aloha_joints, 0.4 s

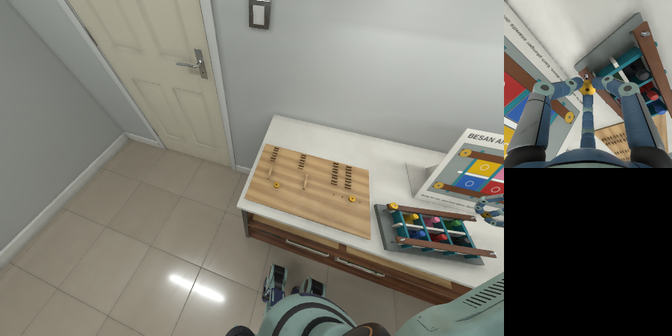R joints 44 50 54 7 69 -167, 459 -454 917, 0 0 -100, -51 86 0, 18, tips 0 -17 145, 13 7 145, -16 9 145. Torso joints 239. Base. Head 19 58. Camera 40 232 1473, 51 18 -84, 33 -94 0
[0.765, 0.868, 0.948, 0.117, 1.211, -2.911, 0.12, 0.000, -0.017, 0.145, 0.013, 0.007, 0.145, -0.016, 0.009, 0.145, 0.239, 0.000, 0.000, 0.000, 0.337, 1.004]

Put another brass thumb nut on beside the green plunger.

[0.762, 0.879, 0.959, 0.116, 1.182, -2.910, 0.02, 0.000, 0.003, 0.135, -0.012, -0.004, 0.128, 0.011, -0.008, 0.126, 0.239, 0.000, 0.000, 0.000, 0.337, 1.004]
